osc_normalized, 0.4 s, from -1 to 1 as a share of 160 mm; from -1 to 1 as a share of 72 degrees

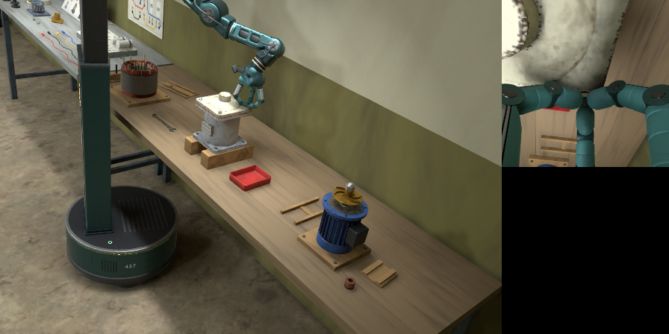R 417 -365 228, 0 0 -100, 100 -2 0, 8, tips 0 -12 137, 10 6 137, -11 6 137. Base. Camera -241 -1971 986, 35 79 -51, 94 -33 13

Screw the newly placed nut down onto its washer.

[0.001, -0.004, -0.005, 0.002, 0.001, 0.383, 0.83, 0.000, -0.050, 0.019, 0.057, 0.032, 0.026, -0.057, 0.031, 0.032, 0.000, 0.000, 0.000]
